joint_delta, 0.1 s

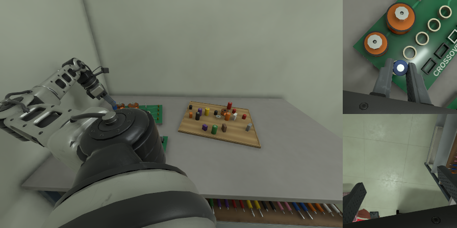R joints 158 36 -122 91 -39 104 -134, 353 -196 374, 0 0 -100, 0 100 0, 110. L joints 100 141 -83 65 -78 85 -62, -29 733 88, 46 12 -88, 25 -97 0, 21. Torso joints 314. Base. Head 72 33. Camera 68 84 407, 26 79 -55, 95 -31 0

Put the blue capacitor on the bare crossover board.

L519506475502494483491480
